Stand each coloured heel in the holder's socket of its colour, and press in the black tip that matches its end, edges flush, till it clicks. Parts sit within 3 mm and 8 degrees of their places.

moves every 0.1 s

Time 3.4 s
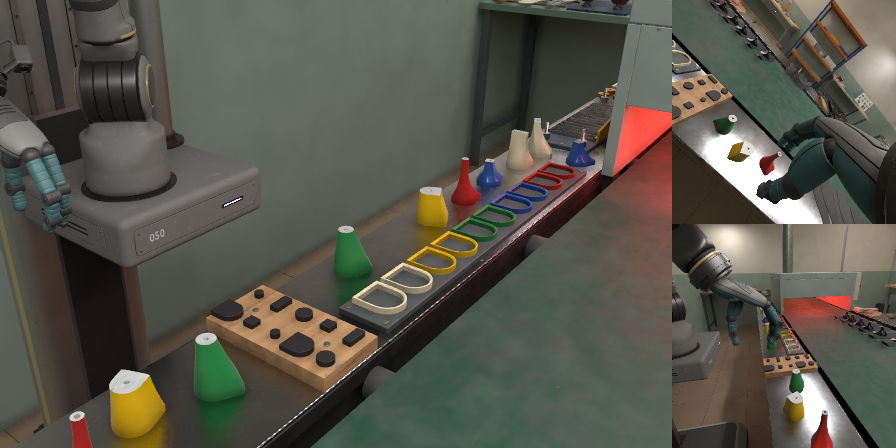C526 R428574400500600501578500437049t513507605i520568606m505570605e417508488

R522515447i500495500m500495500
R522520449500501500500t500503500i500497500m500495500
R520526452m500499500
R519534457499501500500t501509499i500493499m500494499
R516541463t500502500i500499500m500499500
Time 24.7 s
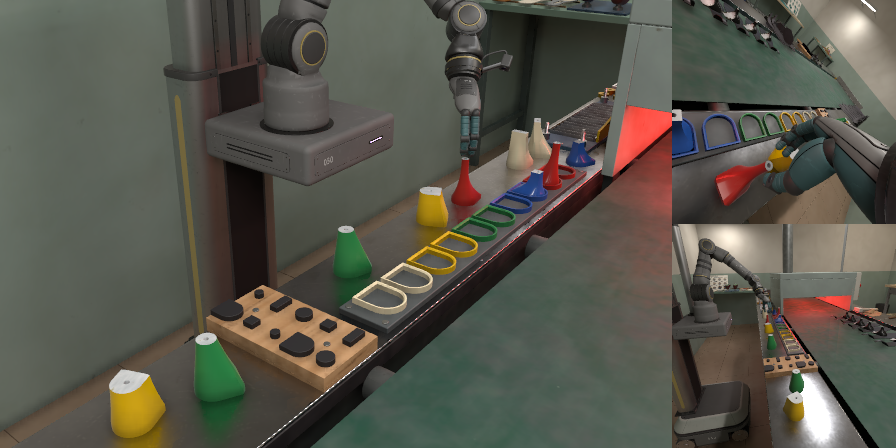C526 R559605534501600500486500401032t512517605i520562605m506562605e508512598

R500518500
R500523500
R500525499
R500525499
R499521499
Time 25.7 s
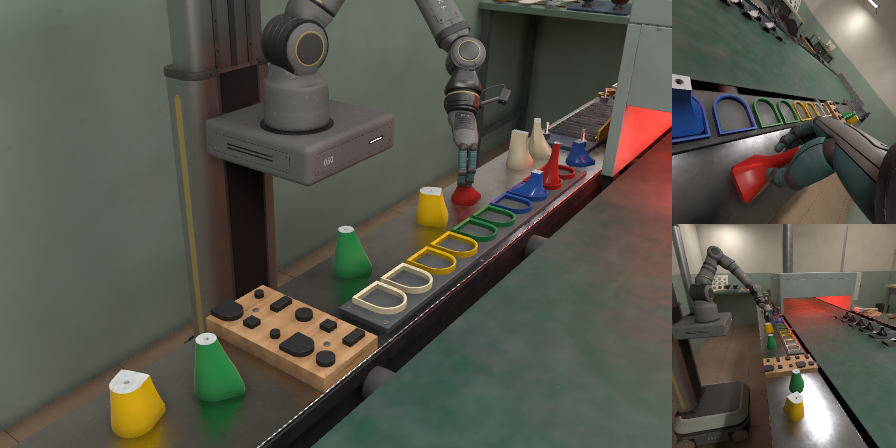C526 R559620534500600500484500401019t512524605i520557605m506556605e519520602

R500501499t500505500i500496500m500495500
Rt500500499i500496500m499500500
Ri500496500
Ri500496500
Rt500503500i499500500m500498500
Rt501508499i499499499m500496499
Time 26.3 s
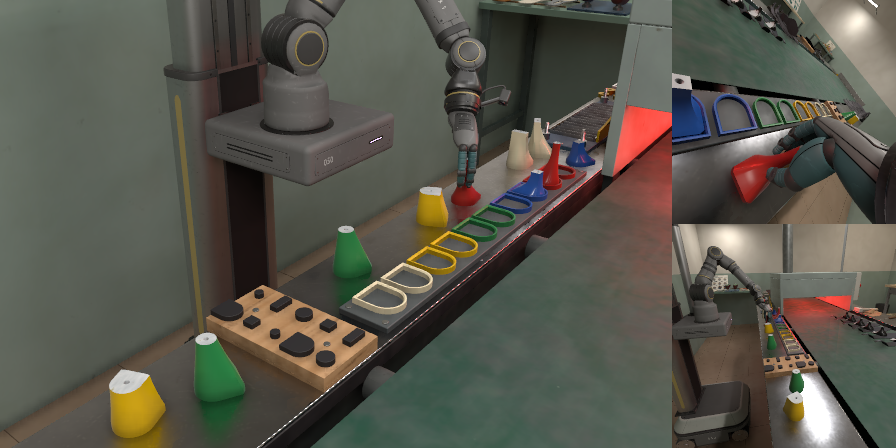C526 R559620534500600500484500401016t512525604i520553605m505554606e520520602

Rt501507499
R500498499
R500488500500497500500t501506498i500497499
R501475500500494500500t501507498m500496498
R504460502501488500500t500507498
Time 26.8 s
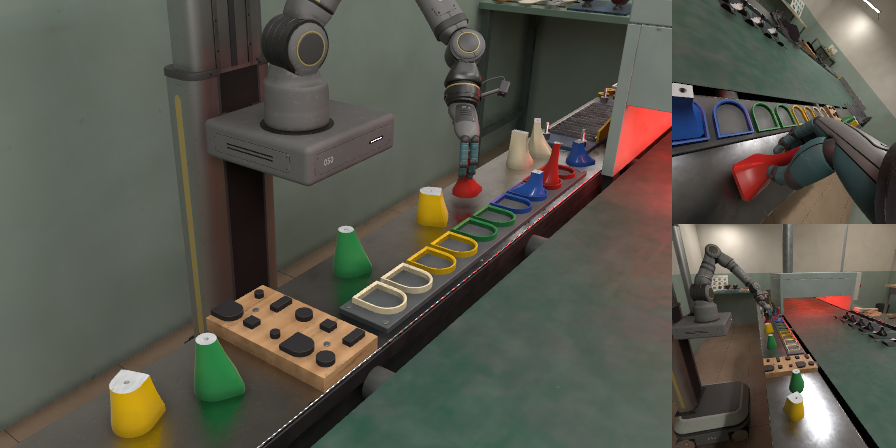C526 R559614534500600500489500401014t513526604i520553605m505554605e517518601

R510450504501483499500
R520446509500478500500i499497499
R530449514500474500500t500509497i499496499m500495498
R541458519500470500500t501510497
R550469523500466500500
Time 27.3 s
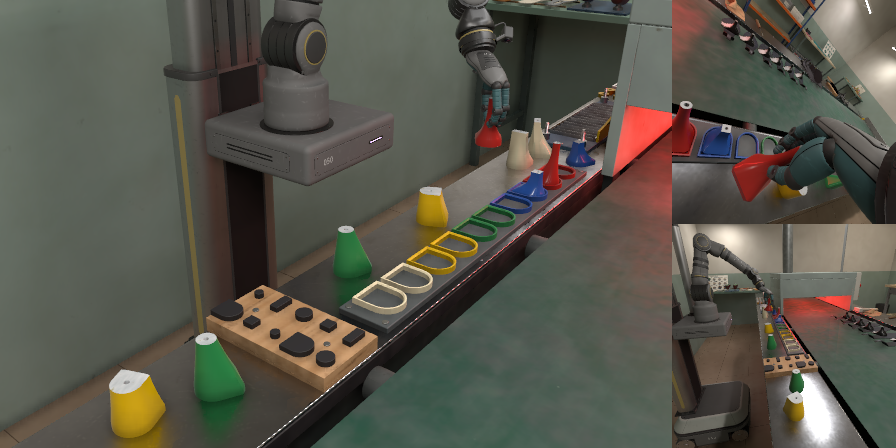C526 R571593540500600500527500404014t513527604i520553605m505554605e499508592

R556481526500464500500i500495499
R559491528500464499500
R560501528500463499500
R559509528500463499500
R556521526500464499500
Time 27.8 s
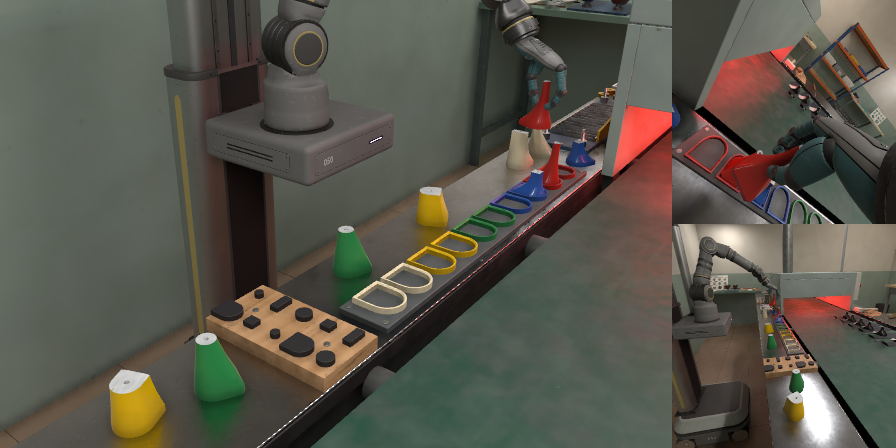C526 R595590552500600500571500430014t513526604i521552605m505554605e507511592

R551531523500467499500
R539541518501472499500
R527545512501477499500
R514542506501483499500
R507534502501488499500
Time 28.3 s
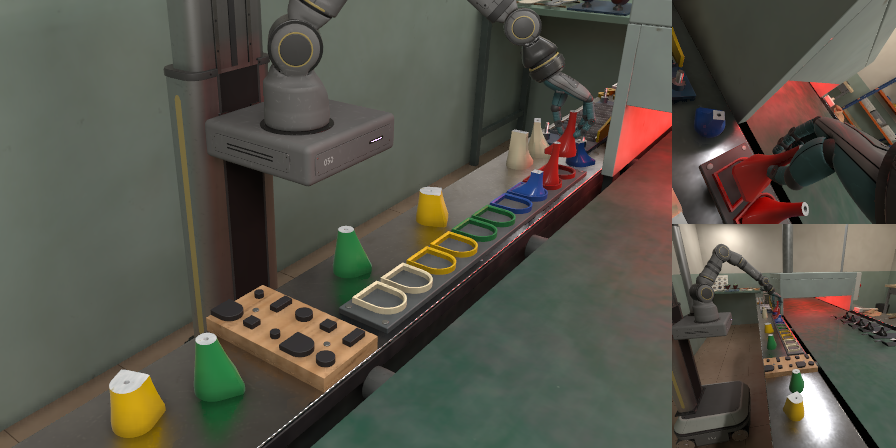C526 R612608560500600499594500467014t513526604i521552605m505554605e521518584

R502521501501493499500
R500509500
hold
hold
hold
R499505499501501501500
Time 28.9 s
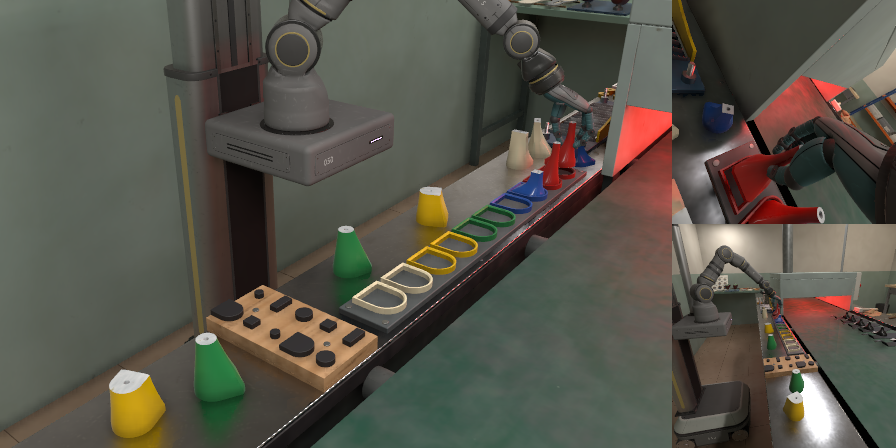C526 R612612560501600500596499471014t513526604i521552605m505554605e523520581

R499510499502501502500
R499512499
R499510499
R499509499
R499508499
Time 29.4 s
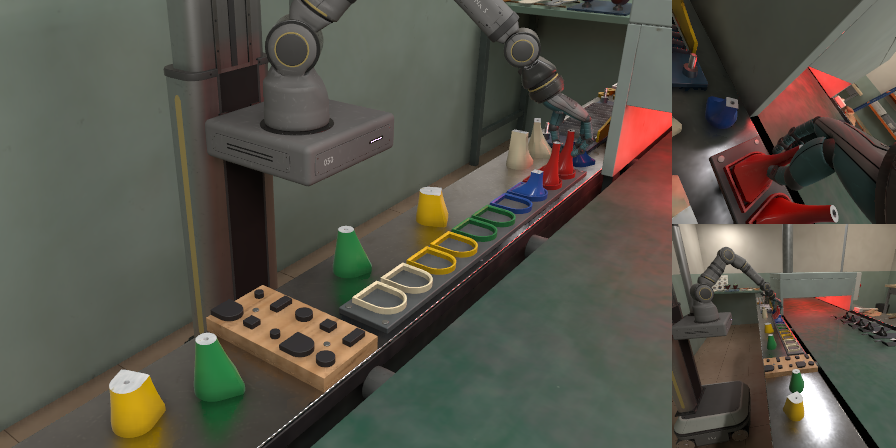C526 R612616560499600502596501471014t513526604i521552605m505554605e525522580

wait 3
Rt500505499i499498499m500497499
Rt500499500i500499500m500499500
Ri500501500m500501500
Rt500499500i500502500m500502500
Rt500498500i500503500m500503500
R500497499t500497500i500503500m500503500
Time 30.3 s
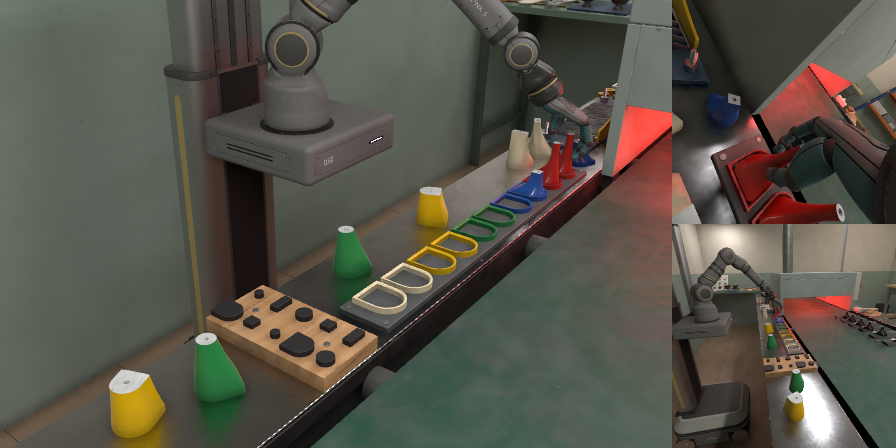C526 R612618560499600502596501471019t512524604i521555605m505556605e526522579

R500487499t500494500i500505500m500505500
R500474499i500505500m500503500
R500459500
R500449502500502500500
R499445513500510500500
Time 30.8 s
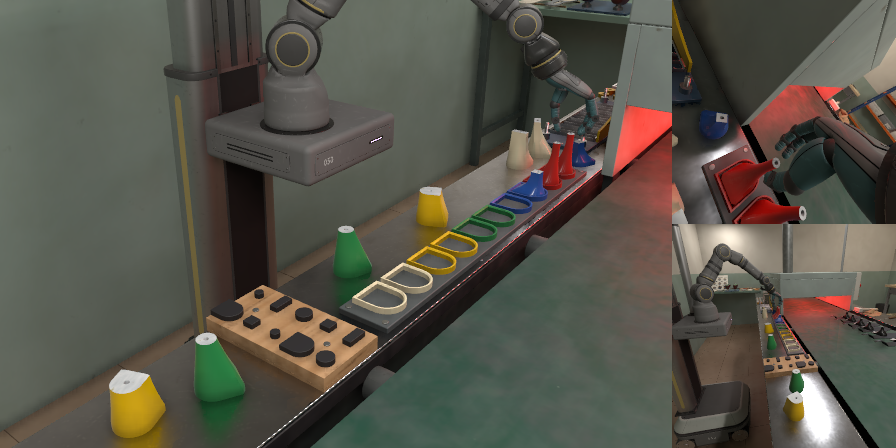C526 R612603561499600502595501469029t512519604i521560605m505560605e521518581

R500450526500519500500
R507465541500528500500
R516483548499534500500
R527508543498535500500
R532529531498533500500
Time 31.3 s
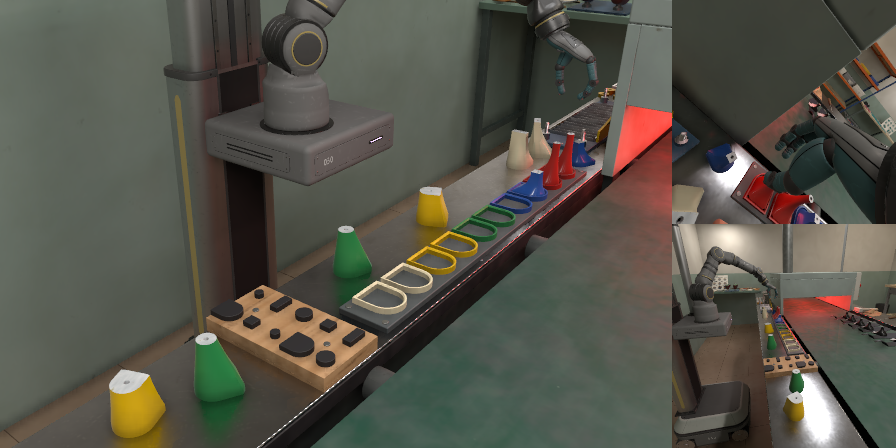C526 R618594578500600501572501430029t512519604i521560605m505560605e521521600

R528544517499528499500
R519549507500523499500
R510543501500517499500
R504533499500512499500
R501519499500507500500
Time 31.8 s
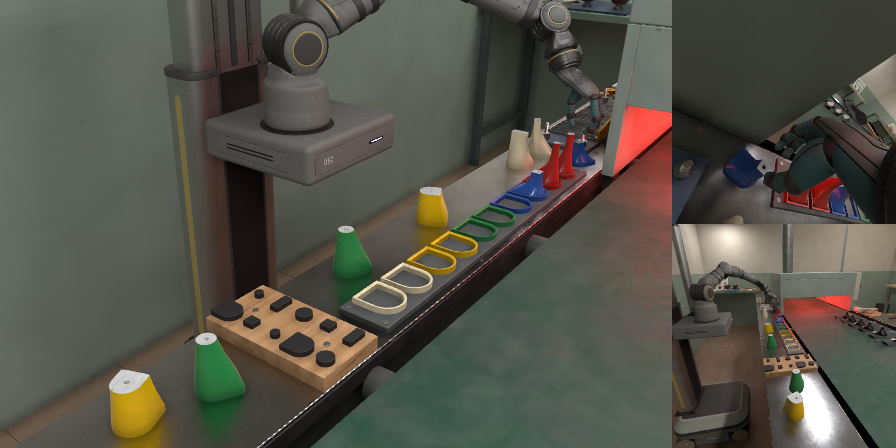C526 R625612582500600500547500412029t512519604i521560605m505560605e535540608

hold
R500501499
hold
hold
R500505499
R500511499
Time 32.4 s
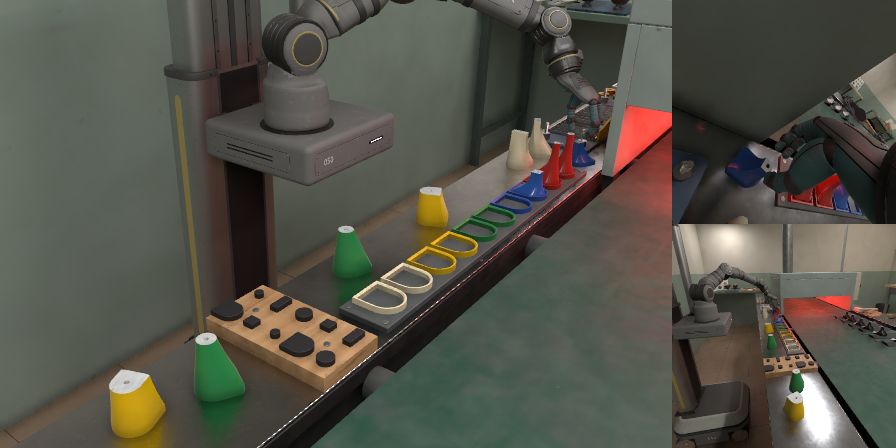C526 R625614581500600500546500411029t512518604i521560605m505560605e536542608

R500516500
R500515500500500499500t500503500i499498500m500497500
R500511499t500505500i499496500m500495500
R500508499i500496500
Rt500504500i500496500m500495500
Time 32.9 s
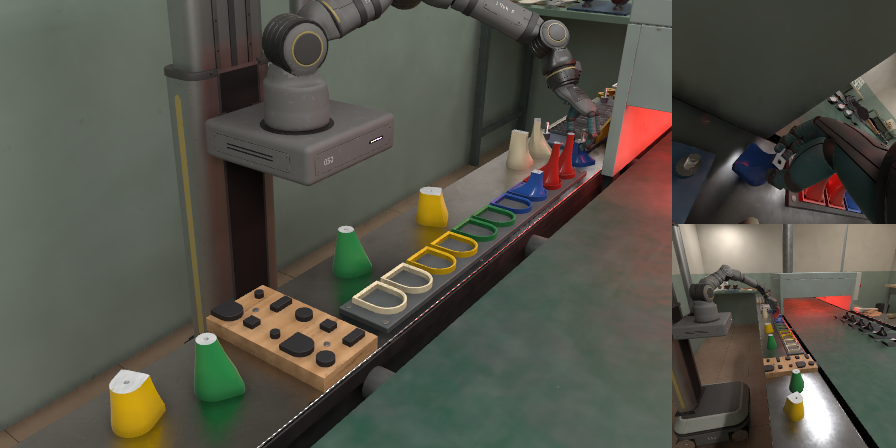C526 R625620582501600500546500411020t513523604i520557605m505555605e537545609

R499502500t500504500i500496500m500495500
Ri500496500m500495500
R499500499t500503500i500496500m500495500
Rt500499500i500495500m501500500
R500500499i500497500
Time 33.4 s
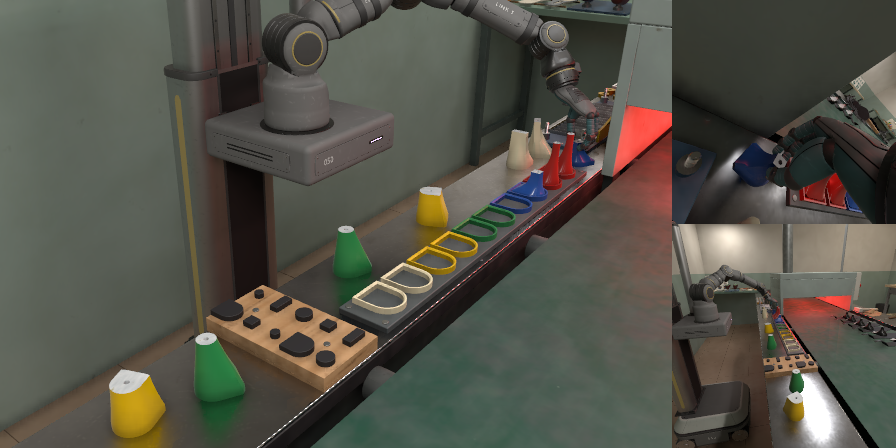C526 R625620582501600500546500411015t513524605i520551606m505552606e537545609

Rt500506498i500499499m500497498
Rt501513497i499498499m499494498
Rt502516495i499496498m499492497
R500497499500499500500t501514496i499495498
R499486499500496500500i499494498
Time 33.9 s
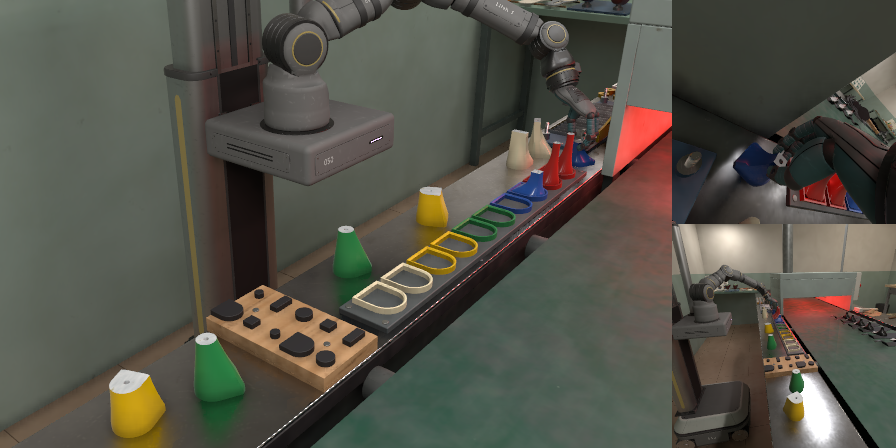C526 R625620582501600500546500411012t513526604i520552605m505551605e537545609

R498471497500491500500
R494454492500483500500
R488444484500475500500
R480444473500468501500
R473453463500464501500
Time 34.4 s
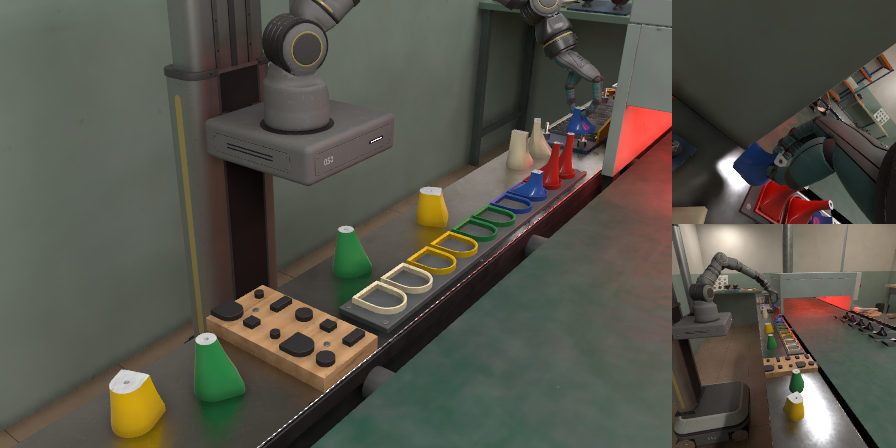C526 R620599575500600500574500433012t513526604i520552605m505551605e528528603

R468466457500462501500
R465477454500461500500
R465486454500461500500
R465492453500462500500
R465497453500462500500
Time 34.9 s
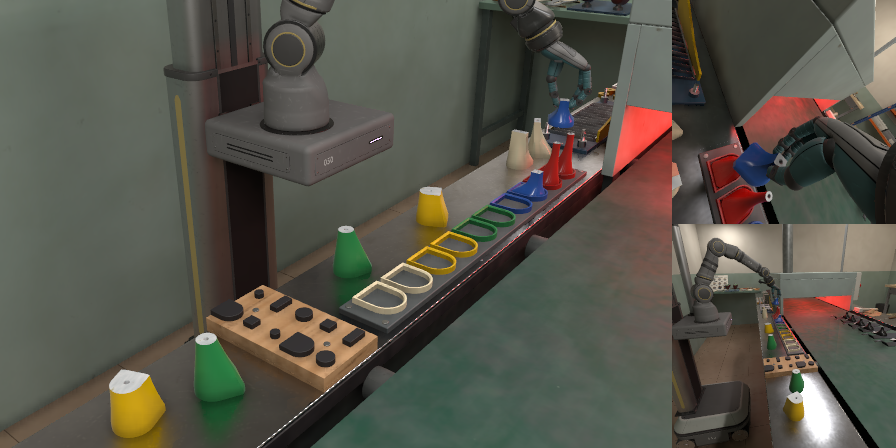C526 R607592557500600500598500480012t513526604i520552605m505551605e511512578

R465500453501461500500
R465503453501460500500
R466506452501460500500
R465513453501460500500
R466521454501461500500
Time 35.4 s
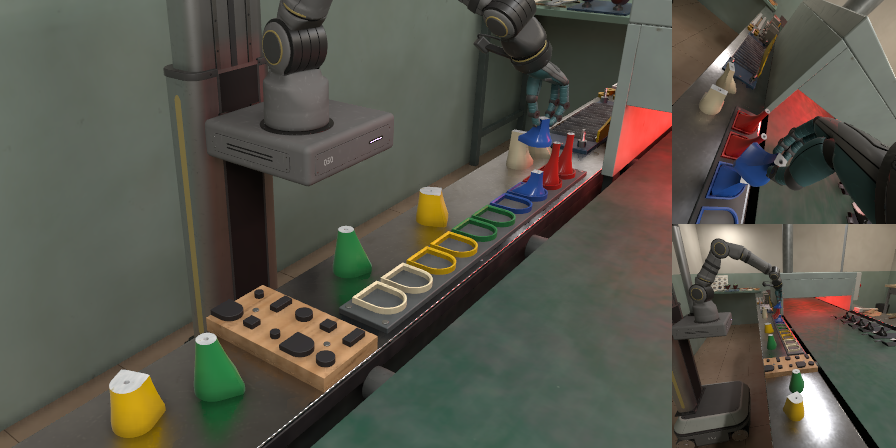C526 R589594534500600499589501546012t513526604i520552605m505551605e506515558

R470532459501463500500
R475540467501467500500
R484541479501474500500
R491536489500482501500
R497523496500490501500
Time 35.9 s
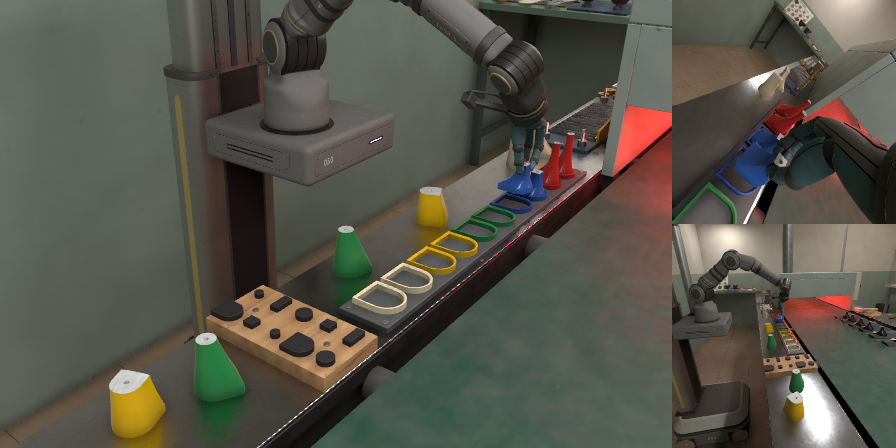C526 R581611522499600501562500578012t513526604i520552605m505551605e510529542

hold
hold
Rt500513496
hold
hold
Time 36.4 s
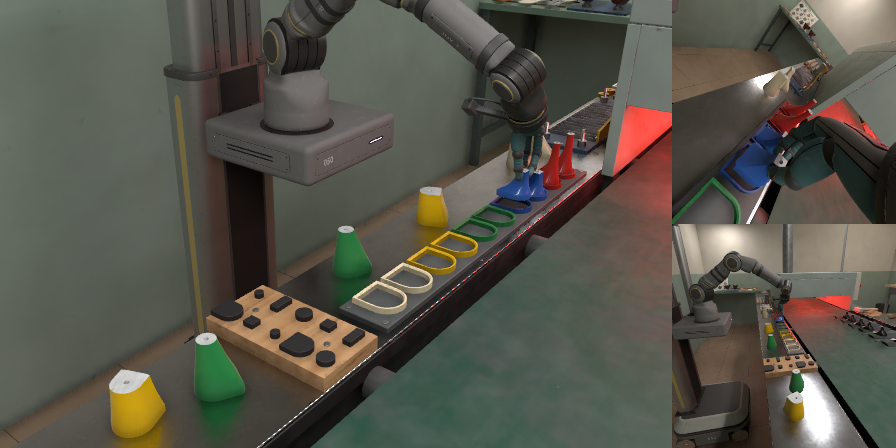C526 R581612522499600500561500580012t512526604i520552605m505551605e511531541

hold
hold
R500499500
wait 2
R499505500500499498500
R499510500500499497500
R499513499
R499511499
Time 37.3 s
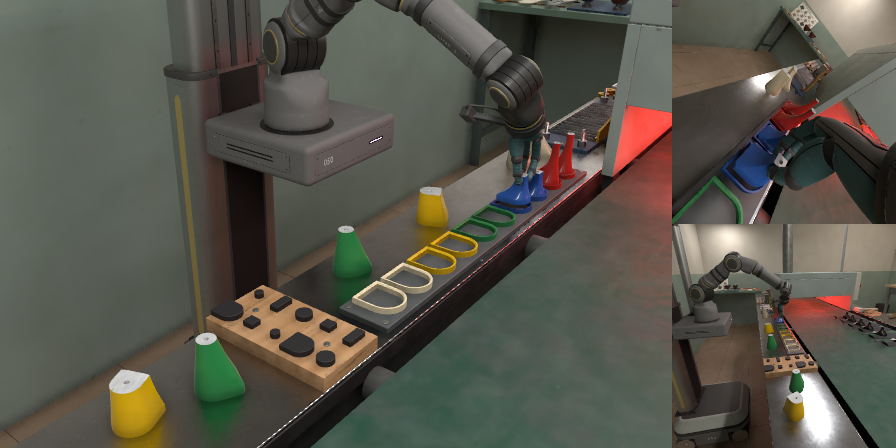C526 R581614522501600500560499580012t512526604i520552605m505551605e511532540

R499509499
R499507500
R500505500
hold
hold
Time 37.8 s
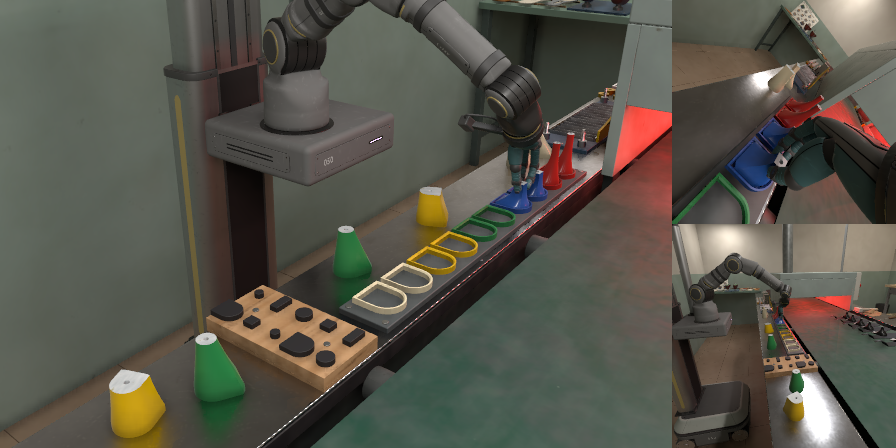C526 R581618522502600501560499580012t512526604i520551605m505551605e512533539

hold
R500499500t500506498i500497499m500496498
Rt500501500i500499500m500499500
Rt500499500i500501500m500501500
Rt500499500i500502500m500502500
Rt500498500i500503500m500502500
R499497499t500498500i500503500m500503500
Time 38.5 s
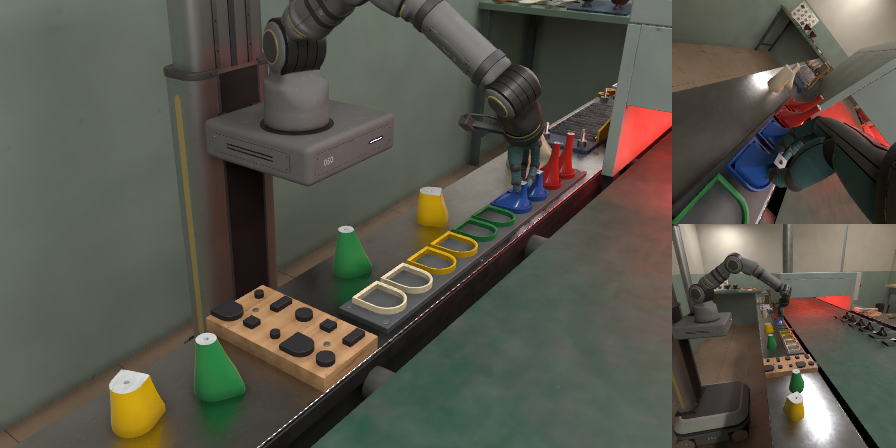C526 R581618522502600500560499580017t512523604i520554605m505553606e512533539

R499486499500501500500t500496500i500504500m500506500
R497474498500504500500t500499500i500502500m500504500
R488463492500513500500t501494500i500507500m500508500e485474515
R475460484501522500500t501493500i500508500m500508500e476467520
R461469474501530500500
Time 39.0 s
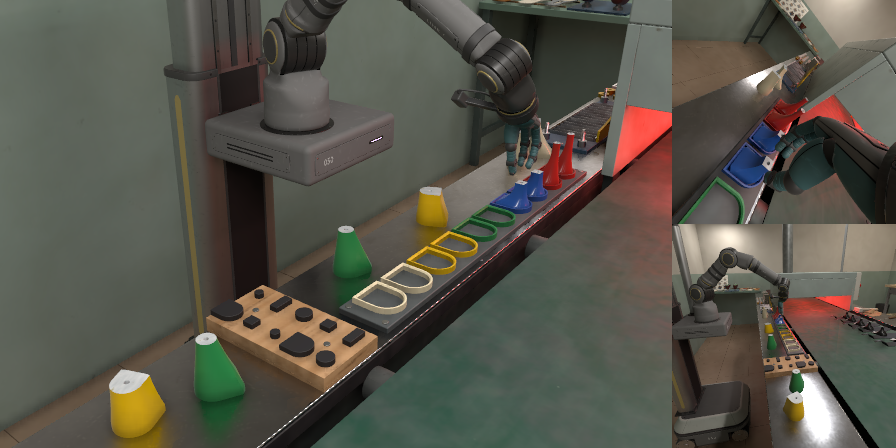C526 R577607520502600500570499571031t513518604i520561605m505562606e506525543

R452483469501534501500t500496500
R447494465501537501500
R446498465500537501500i500501500
R445499464500537501500
R446500465500537501500
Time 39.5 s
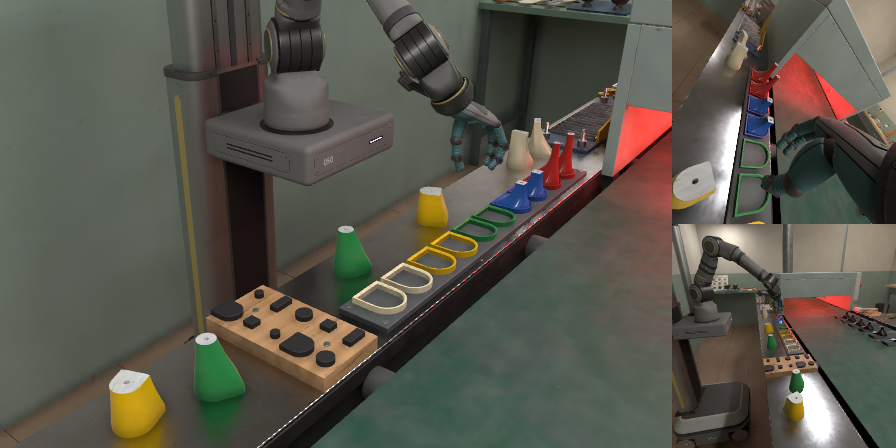C526 R554602504501600500597499523039t513514604i520565605m505565606e493515551

R446500464500537500500
R446500465500537500500
R446500464500536501500
R446501465500536501500
R446503465500537501500
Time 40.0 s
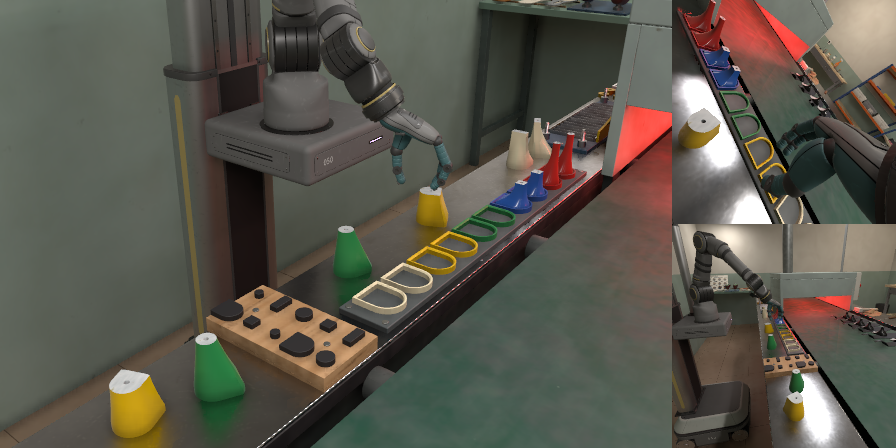C526 R530602488501600500594499466039t513514604i520565605m505565606e486511556

R447504465500537500500
R450506467500534501500
R455508470500531501500
R465510477500525501500
R475512484500518500500
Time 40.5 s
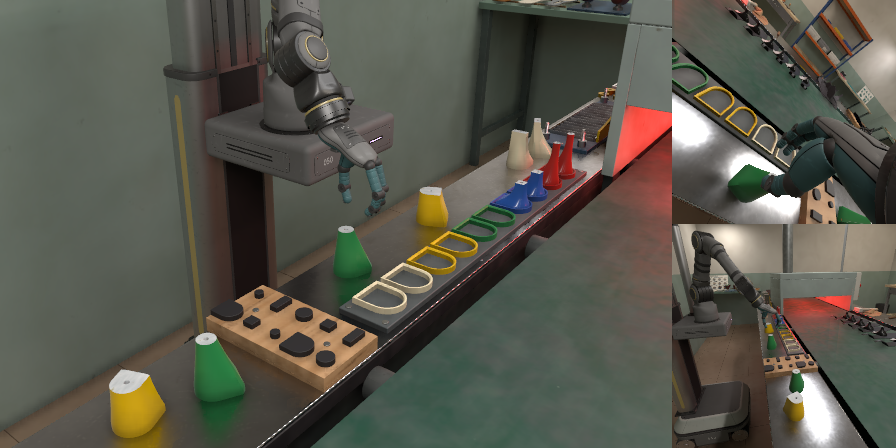C526 R508605474500600500564500423039t513514604i520565605m505565606e484512554

R487509491500510500500
hold
hold
hold
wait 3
R501501500
